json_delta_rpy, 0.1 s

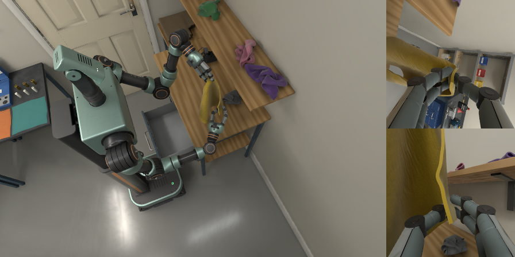R 591 -39 1079, 62 74 27, 75 -65 5, 0, tips 0 -7 147, 12 7 148, -12 6 147. L 545 13 1302, 34 -77 -53, 18 -50 85, 0, tips 0 9 146, 12 -4 147, -12 -4 147. Base. Camera 277 -608 2148, 10 43 -90, 93 -35 -6

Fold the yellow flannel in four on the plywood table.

{}
